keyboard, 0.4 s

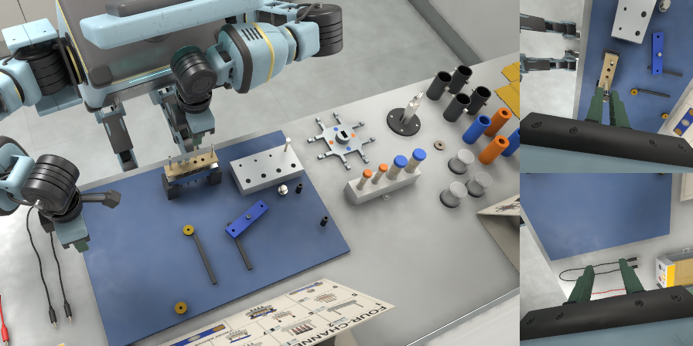R -262 886 377, 0 100 0, 42 0 -91, 42. L -50 850 611, 0 100 1, 42 1 -91, 12. Base. Camera 1066, 10 85 52, 99 -11 0

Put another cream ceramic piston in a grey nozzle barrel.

L> a1 f6 s2 x3
